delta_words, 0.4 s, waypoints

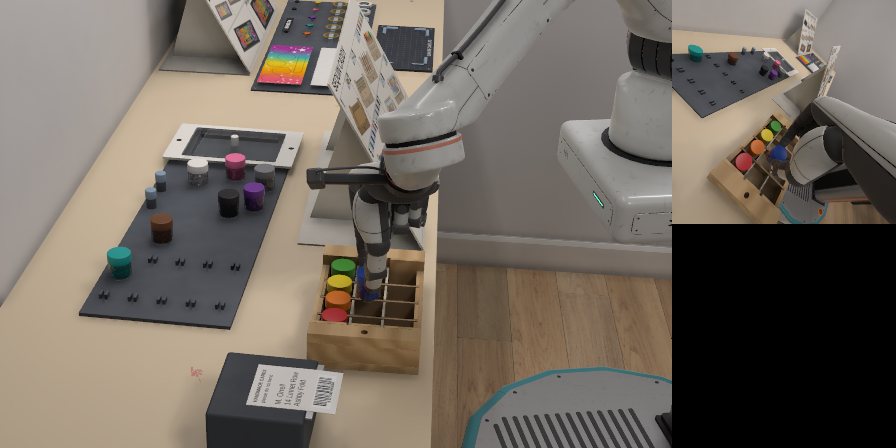R 62 757 1249, -1 100 4, -14 -5 99, 16, tips 22 40 176, 21 90 178, 9 64 89, -14 61 80, -31 59 73. Base. Camera 859, 1 49 87, 100 -2 0

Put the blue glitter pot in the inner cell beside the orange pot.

R right 1 down 32 close 15t500505499i501496499m500499503r500499502l501499502 B500500500
